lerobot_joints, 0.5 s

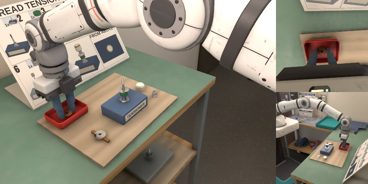R joints -11 69 46 0 66 -3, 786 138 30, 0 0 -100, 24 -97 0, 28. Torso joints 490. Camera 235 309 457, 65 -50 -57, -63 -78 -4
{"j1.pos": -10.8, "j2.pos": 68.5, "j3.pos": 45.7, "j4.pos": -0.1, "j5.pos": 65.9, "j6.pos": -3.3, "grip.pos": 25, "t1.pos": 489.9}

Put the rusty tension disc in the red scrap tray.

{"j1.pos": -10.7, "j2.pos": 68.9, "j3.pos": 45.6, "j4.pos": -0.1, "j5.pos": 65.7, "j6.pos": -3.4, "grip.pos": 39, "t1.pos": 490.0}
